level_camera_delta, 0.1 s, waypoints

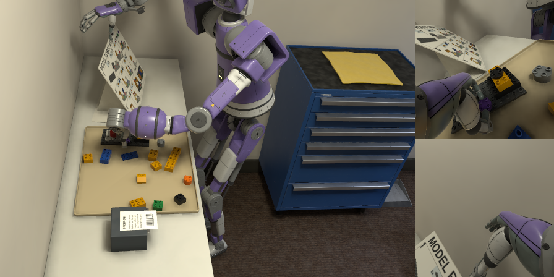R -356 784 1610, -35 92 -19, -82 -39 -42, 96, tips 15 -12 123, 21 106 124, 4 106 125, -13 107 122. L -211 1119 1352, 5 100 3, 11 2 -99, 15, tips 16 -25 107, 17 -67 108, 6 -44 65, -11 -43 57. Base. Camera 1990, 7 62 78, 99 -11 0

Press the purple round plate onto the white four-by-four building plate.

R500500500501500499500t500500500r500500500 L498502501500502500485t500498499i501505498m500500500r500501500 B500500500
